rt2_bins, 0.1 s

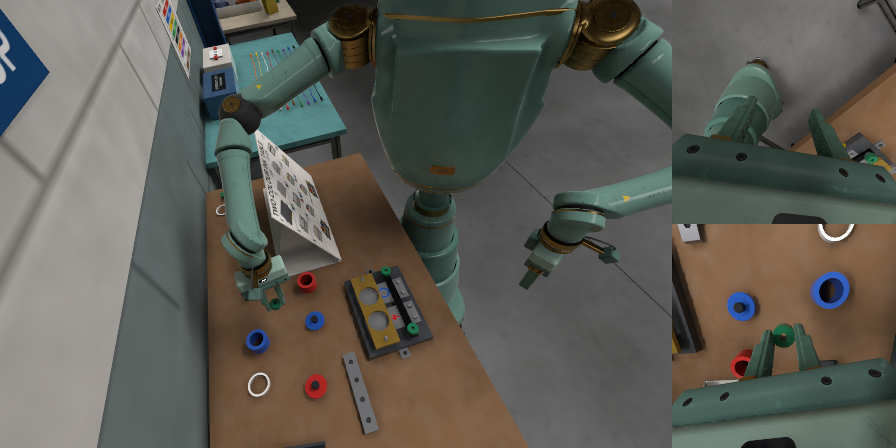R 508 -364 105, 16 13 -98, 61 -79 0, 26. L 337 225 142, -1 0 -100, 84 -54 0, 66. Base. Camera 802 -66 806, -61 -23 -76, -24 97 -10

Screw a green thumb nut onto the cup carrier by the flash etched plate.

0 129 147 128 128 128 149 253 128 128 128 128 128 128 103 128 128 128
